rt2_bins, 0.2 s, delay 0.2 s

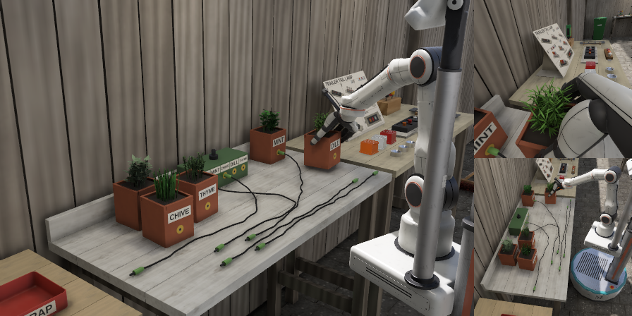R 701 -145 979, 63 20 -75, 36 -93 5, 104, tips 18 -1 178, 28 124 178, 5 125 178, -19 125 173, -41 125 155. Base. Camera -813 1206 1573, 80 -50 -33, -53 -85 0

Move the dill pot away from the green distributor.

0 128 128 127 128 128 128 88 128 128 128 128 128 128 128 128 128 128 128 128 128 128 128 128 128 128
